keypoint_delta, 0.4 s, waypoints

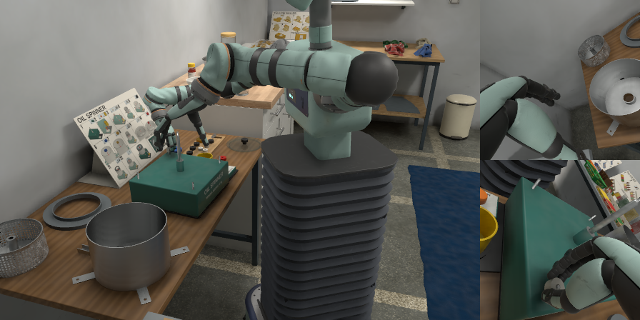R -272 636 1428, 2 100 -2, 47 -2 -88, 12, tips 12 25 104, 19 48 104, 6 52 105. L -129 357 827, 0 100 0, 99 0 14, 81, tips 13 10 103, 18 -89 104, 3 -90 105. Base. Camera 1501, 0 43 90, 100 1 0

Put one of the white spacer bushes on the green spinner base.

R499504501507499486495499507t500514495i500498500m499489495 L500500500 B500500500
